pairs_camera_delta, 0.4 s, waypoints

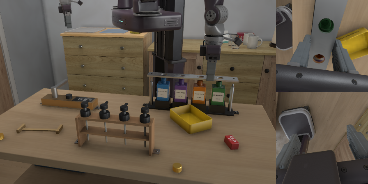R -438 -418 1557, 2 93 38, -36 -35 87, 94. L 277 -62 951, 2 93 37, -23 37 -90, 43. Base. Camera 453, -2 -93 -38

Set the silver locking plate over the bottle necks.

R: position x=+0 y=+0 z=+0 | L: position x=+0 y=+9 z=+4 rotation rx=+0.0 ry=-0.5 rz=+0.1 grip=-8 | base forward=+0 left=+0 turn_left=+0.0
